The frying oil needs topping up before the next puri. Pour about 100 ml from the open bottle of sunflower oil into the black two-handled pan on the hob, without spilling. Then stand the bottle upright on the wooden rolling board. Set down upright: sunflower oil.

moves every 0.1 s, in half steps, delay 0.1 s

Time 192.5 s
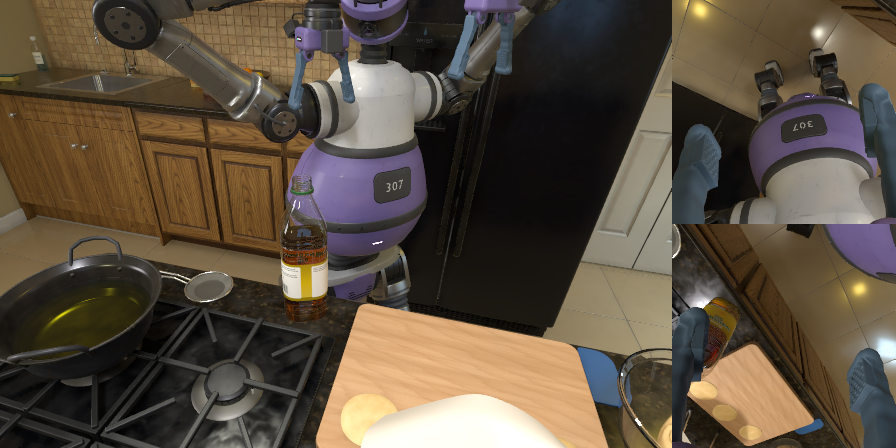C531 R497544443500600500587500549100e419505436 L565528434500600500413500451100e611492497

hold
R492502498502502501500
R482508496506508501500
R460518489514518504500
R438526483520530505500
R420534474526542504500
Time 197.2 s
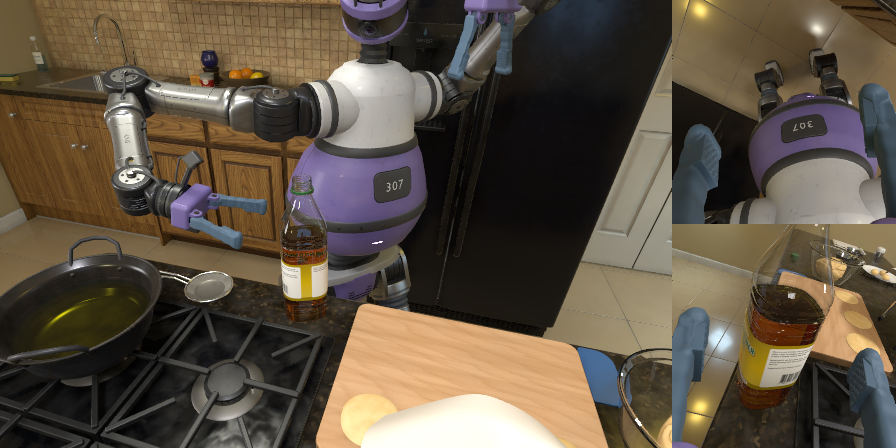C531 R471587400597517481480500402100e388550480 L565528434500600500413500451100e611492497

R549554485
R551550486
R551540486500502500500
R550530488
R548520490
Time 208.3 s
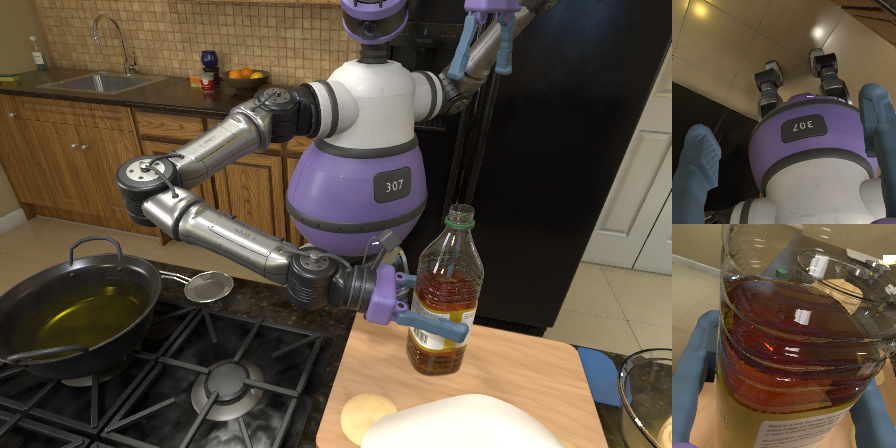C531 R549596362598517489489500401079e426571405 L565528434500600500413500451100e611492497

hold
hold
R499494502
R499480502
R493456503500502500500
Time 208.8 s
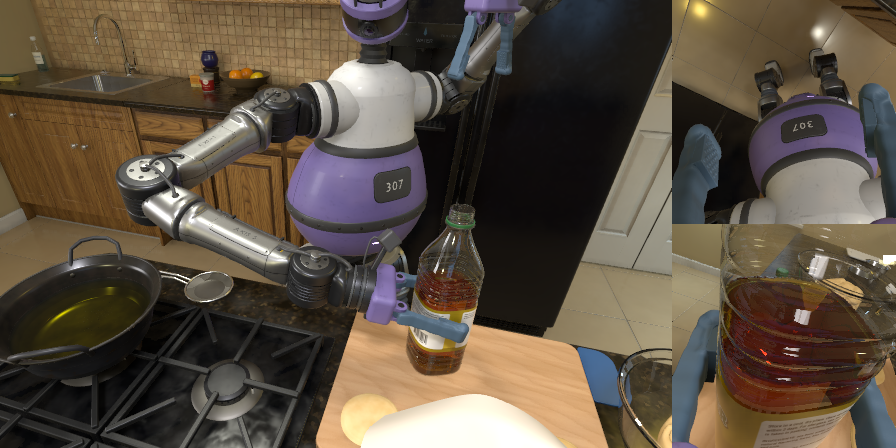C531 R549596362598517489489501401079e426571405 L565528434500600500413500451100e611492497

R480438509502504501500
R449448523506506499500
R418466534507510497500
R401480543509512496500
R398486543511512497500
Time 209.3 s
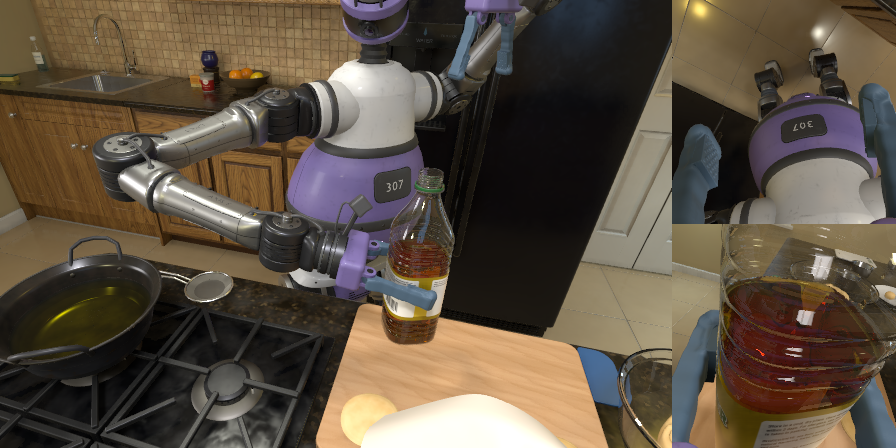C531 R536584367597517483482505402079e415563412 L565528434500600500413500451100e611492497

R398488543509512496500
R398488543509512496500
R397488545511512497500e440470609
R397488545511512497500e451478615
R398488543509514496500e461478621
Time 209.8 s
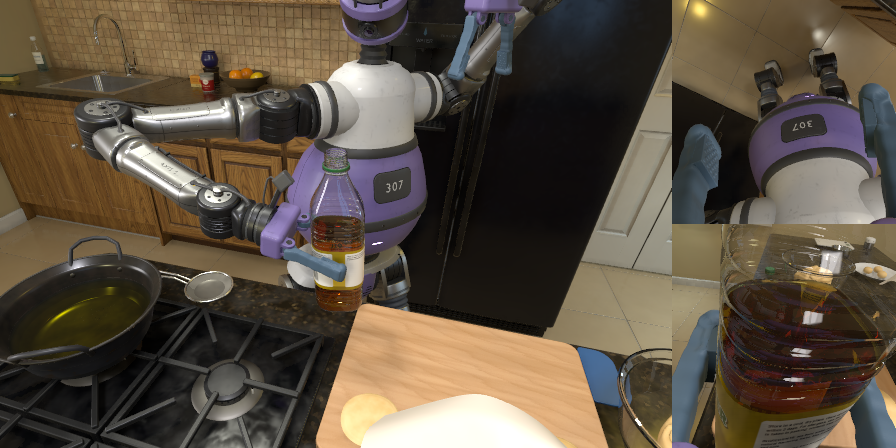C531 R505581380595516472470517406079e392555446 L565528434500600500413500451100e611492497

R398488543509514496500
R399492546515512495500
R400492544519512493500
R405494540526512488500
R413494538534510483500
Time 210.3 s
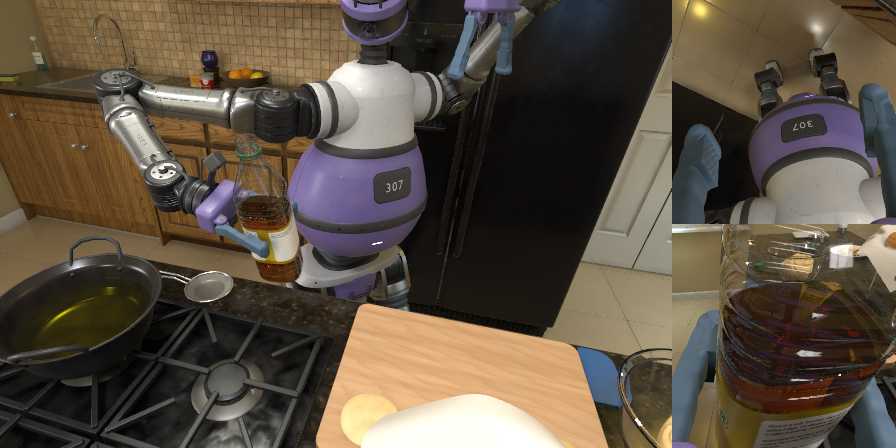C531 R479579390592516463460530413079e388549473 L565528434500600500413500451100e611492497

R424496533536508480500
R434498528537508478500
R443500524540506477500
R446500523540506477500
R446500523540506477500
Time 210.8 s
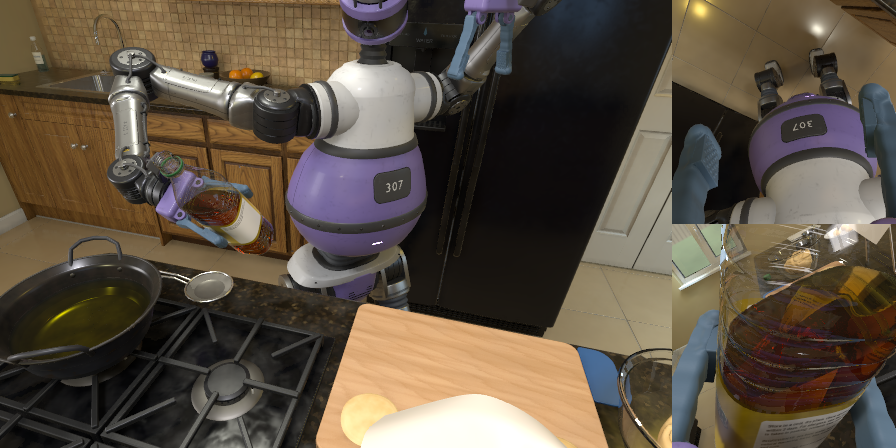C531 R461579399592511461464565433079e391541490 L565528434500600500413500451100e611492497

R446500523540506477500
R446498523537508478500
R448498524537508478500
R452500520537506478500
R463500515534504479500
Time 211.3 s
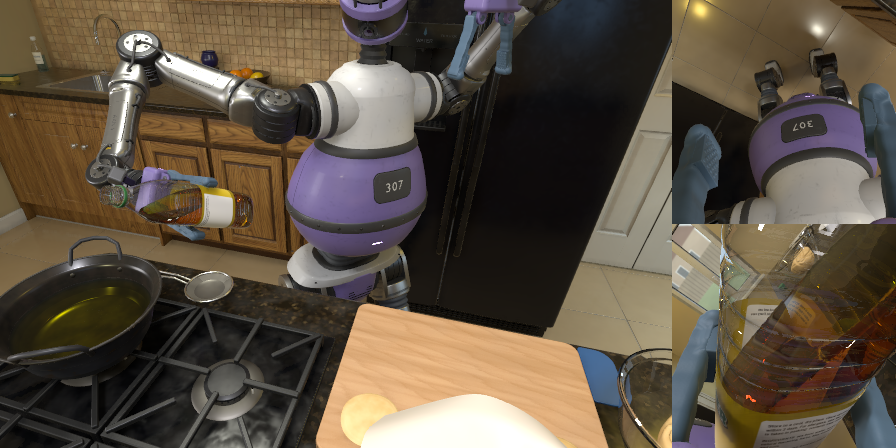C531 R445580405591506458478592467079e394532495 L565528434500600500413500451100e611492497

R478500510530502481500
R491500504527500483500
R499500502524500484500
R500500500523500486500
R500500500516500489500
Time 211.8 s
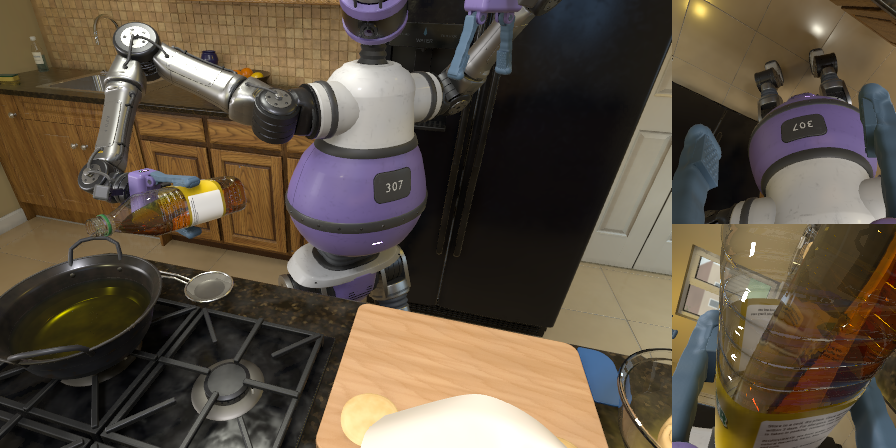C531 R442580406591502459494599491079e395529492 L565528434500600500413500451100e611492497

R502500501511500493500
hold
hold
hold
hold
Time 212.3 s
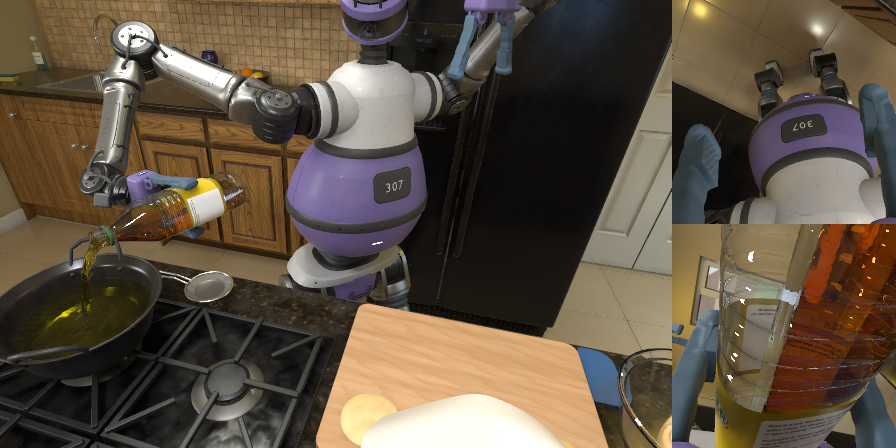C531 R442581407591501459497600496079e395528490 L565528434500600500413500451100e611492497

hold
hold
R500496500492500505500
R500496500483500513500
R500494500474500519500
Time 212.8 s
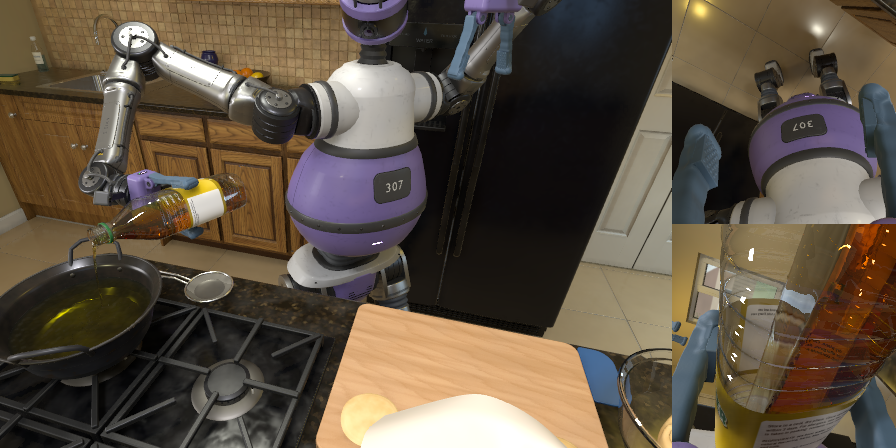C531 R442581406591502458492599489079e395529492 L565528434500600500413500451100e611492497

R503494499467500524500
R518494494461498525500
R533494488462496524500
R548494480462494524500
R555496475462494524500
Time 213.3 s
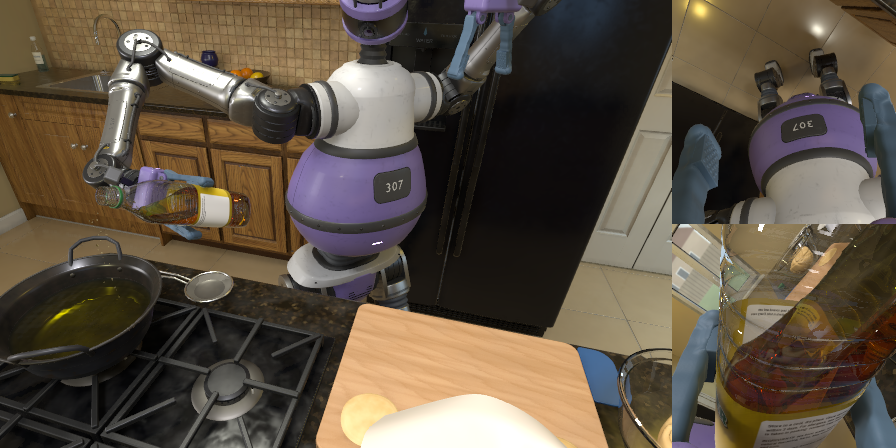C531 R447580404591508459473587458079e394532495 L565528434500600500413500451100e611492497

R558496474463492522500
R560494475463492522500
R560494475460492523500
R560496475462492524500
R567498471463492522500
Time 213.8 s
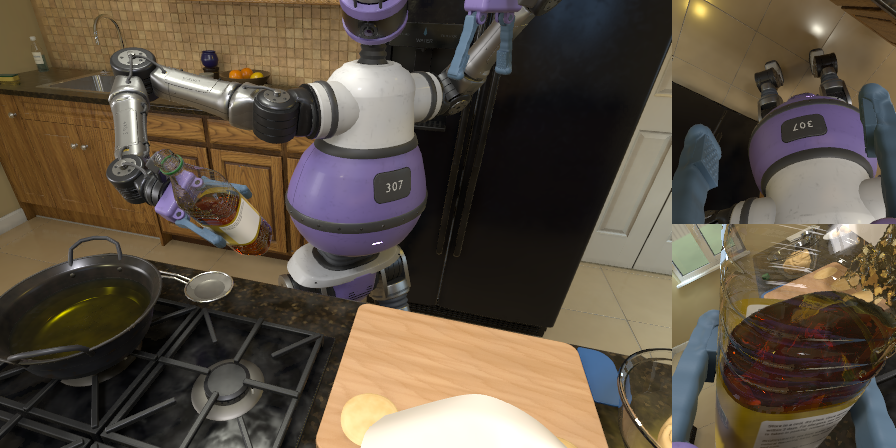C531 R463579397591512461461557427079e391541490 L565528434500600500413500451100e611492497

R575498469464492520500
R587500464466490517500
R597502461472488516500
R601504458479486511500
R601506458487486506500
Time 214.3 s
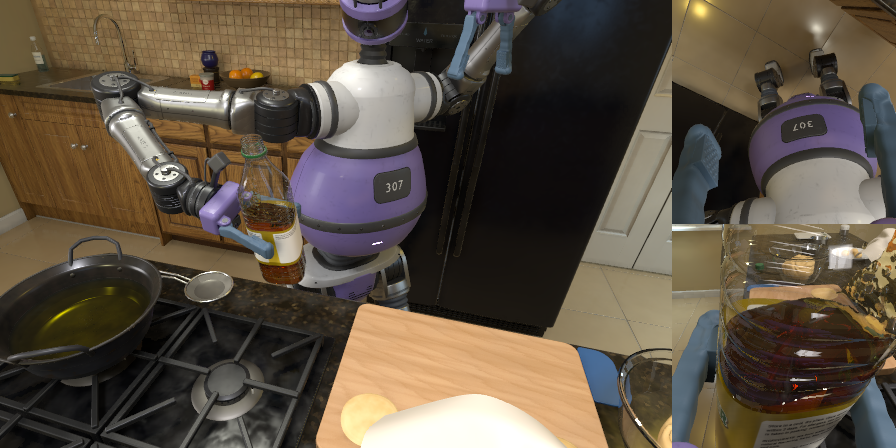C531 R487580387593516466463523410079e388549471 L565528434500600500413500451100e611492497

R602508457491488504500
R603508458493488503500
R603508458493488503500
R602508459491488504500
R602508459491486504500
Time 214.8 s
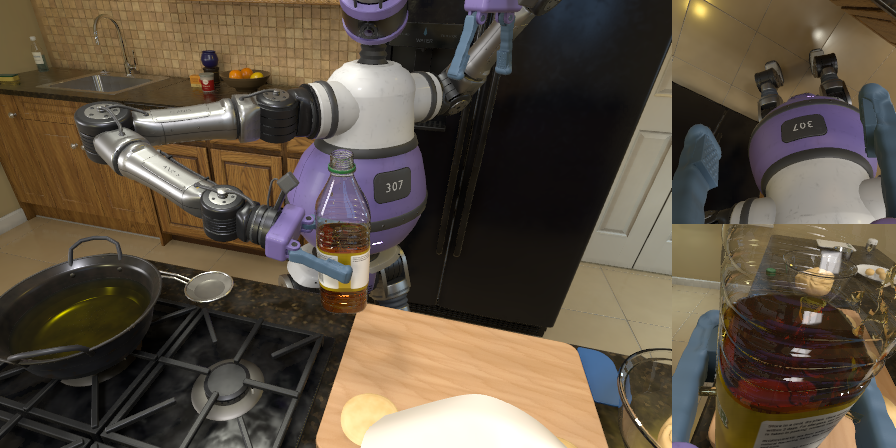C531 R518583375596516477475512404079e399558431 L565528434500600500413500451100e611492497

R602508457492486502500
R602508457492488502500
R599510460493488503500e583512417
R585524465493490503500
R563538473493492503500
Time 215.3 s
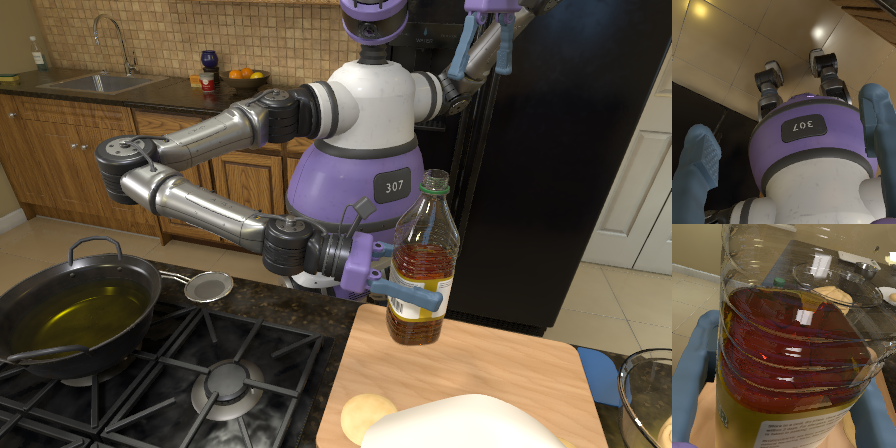C531 R543585365598516487487504401079e416564411 L565528434500600500413500451100e611492497

R534544486
R512540496
R500528500
R500514500
hold
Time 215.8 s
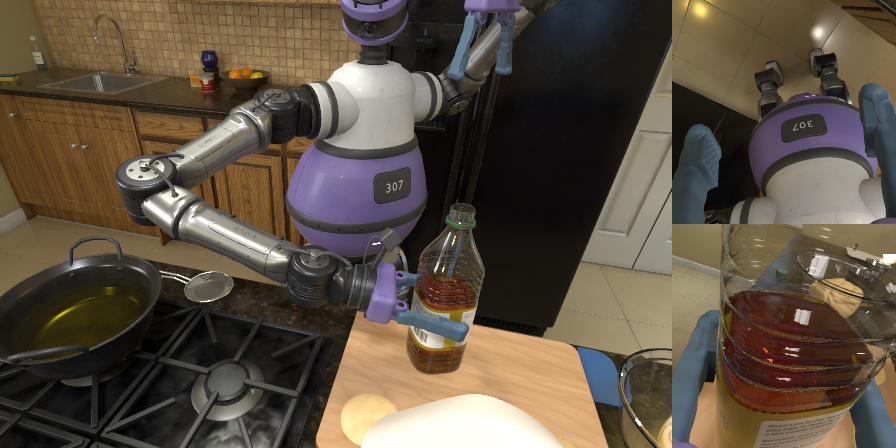C531 R549596362598517489489502401079e426571405 L565528434500600500413500451100e611492497

hold
hold
R499502502500500500521
hold
hold
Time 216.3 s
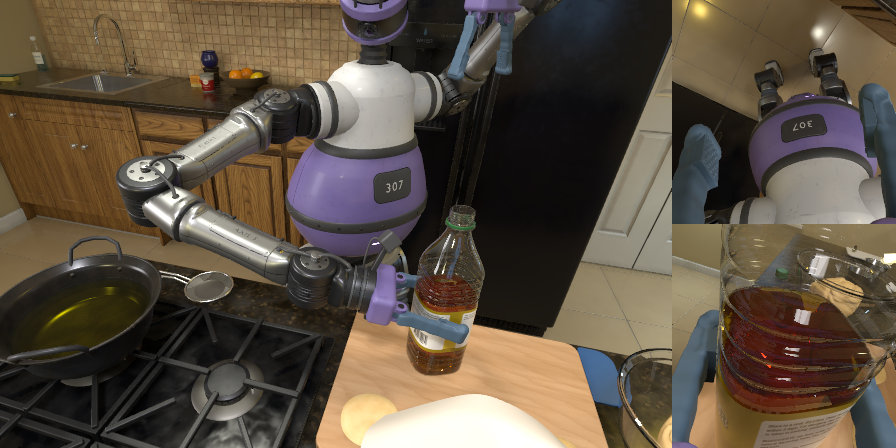C531 R549596362598517489489502401096e426571405 L565528434500600500413500451100e611492497

hold
hold
hold
R494500501
R487498502
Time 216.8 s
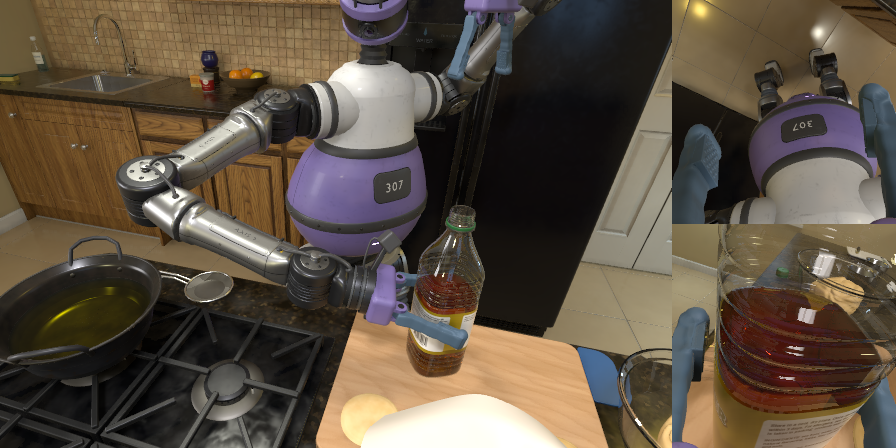C531 R549596362598517489489502401100e425571405 L565528434500600500413500451100e611492497

R472494504
R455492505
R442490507
R438486509
R436480508
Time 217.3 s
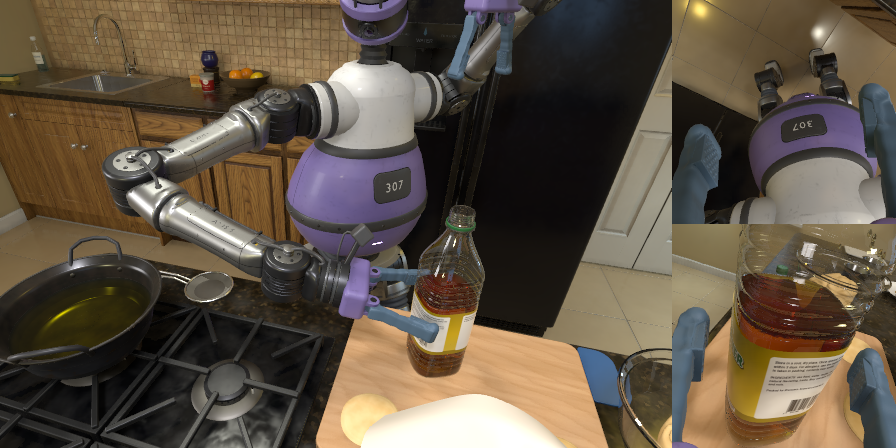C531 R536594363598517489489502401100e416568412 L565528434500600500413500451100e611492497

R432472508
R432466508
R435460507
R446462507
R462472505
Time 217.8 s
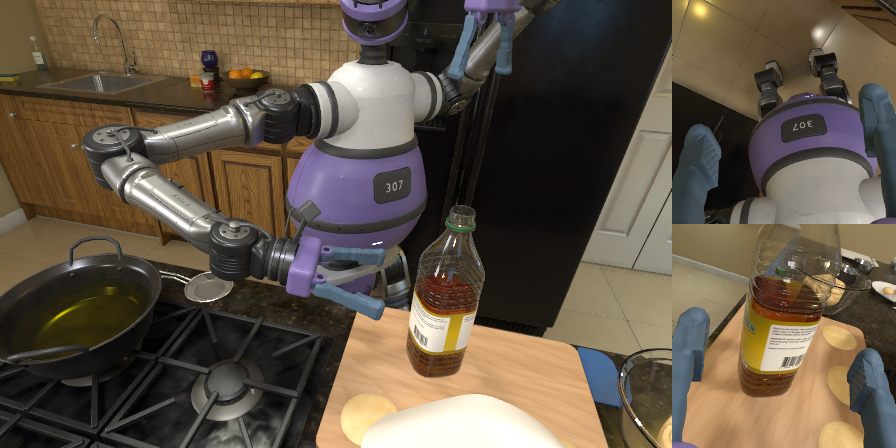C531 R518584365598517489488502401100e405562423 L565528434500600500413500451100e611492497

R480486502
R493494500
hold
R500500500
hold
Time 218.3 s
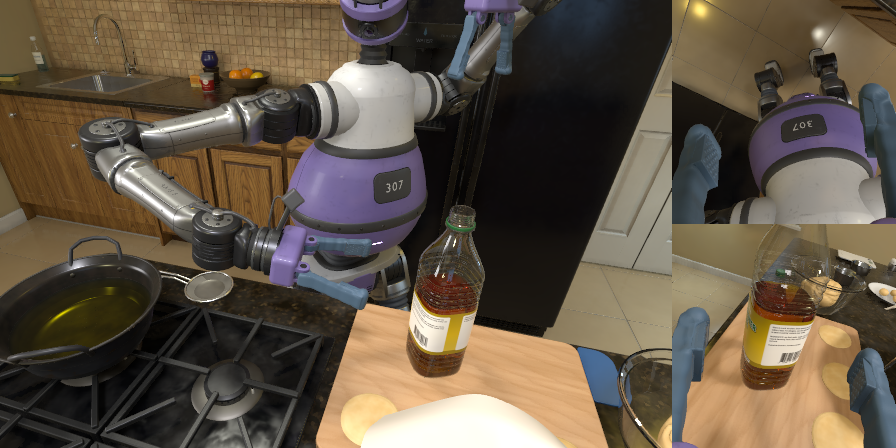C531 R516582366598517489489502401100e403561425 L565528434500600500413500451100e611492497

hold
hold
hold
hold
hold
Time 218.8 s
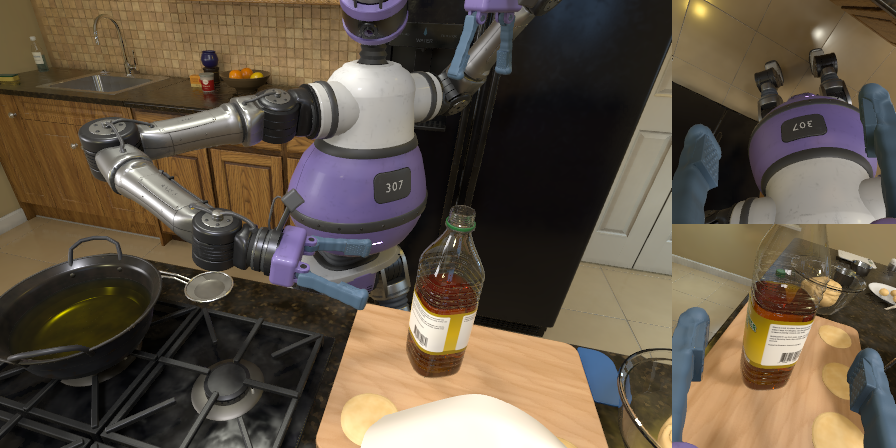C531 R516582366598517489489502401100e403561425 L565528434500600500413500451100e611492497

hold
hold
hold
hold
hold
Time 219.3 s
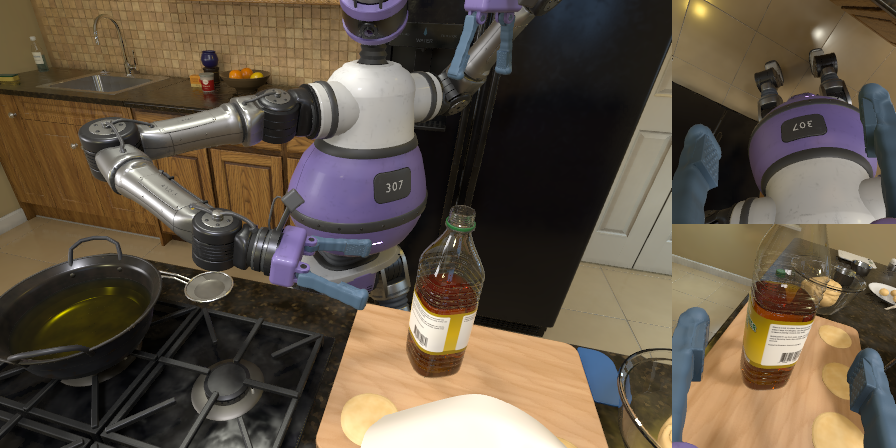C531 R516582366598517489489502401100e403561425 L565528434500600500413500451100e611492497

hold
hold
hold
hold
hold
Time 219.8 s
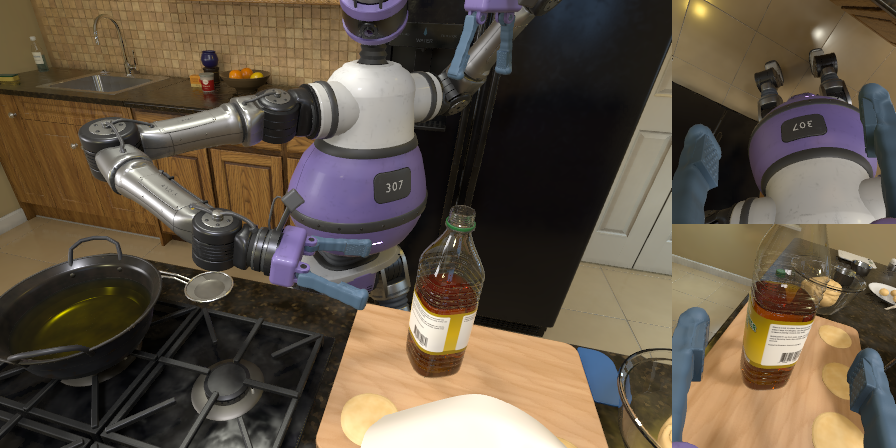C531 R516582366598517489489502401100e403561425 L565528434500600500413500451100e611492497

done
